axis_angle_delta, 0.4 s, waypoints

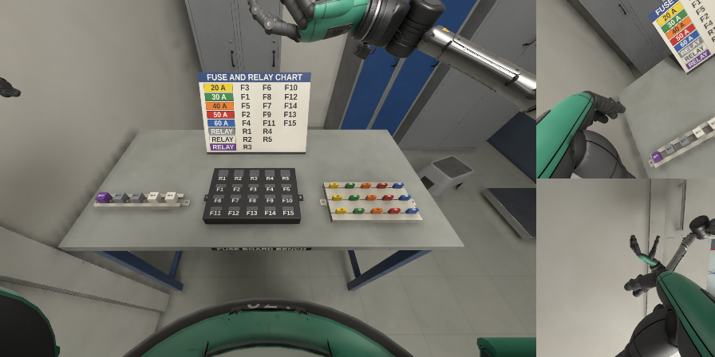R 529 -23 525, 46 66 59, -41 75 -52, 96, tips 15 -12 123, 24 105 124, 6 106 125, -10 40 67, -21 39 59. L 361 454 400, 0 0 -100, -100 -1 0, 96, tips 15 12 123, 21 -106 124, 4 -106 125, -13 -107 122, -28 -104 102. Base. Head 0 49. Camera 90 0 555, 64 0 -77, 0 -100 0

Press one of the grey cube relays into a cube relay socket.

right position: 7.2 -14.2 -5.4; rotation: 0.50 0.84 -0.21 62.1; thumb: 0.0 0.0 0.0; index: 0.0 0.0 0.0; middle: 0.0 0.0 0.0; ring: 0.0 0.0 0.0; little: 0.0 -0.1 0.0
left position: 0.0 0.0 0.1
base: 0.0 0.0 0.0
